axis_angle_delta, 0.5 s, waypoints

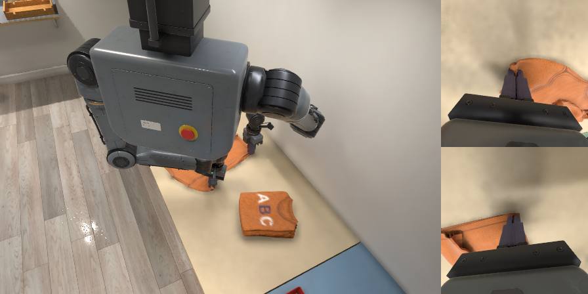R 438 -190 818, -4 -4 -100, -71 -70 5, 3. L 195 -57 815, 0 7 -100, 0 100 7, 6. Base. Camera -590 -229 1861, 69 13 -71, 23 -97 5

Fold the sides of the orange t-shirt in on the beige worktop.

right position: 0.0 0.1 0.0; rotation: 0.97 -0.10 -0.23 0.1; gripper: 0.1
left position: 0.0 0.3 -0.2; rotation: -0.10 -0.73 -0.68 0.2; gripper: 0.7
base: 0.0 0.0 0.0
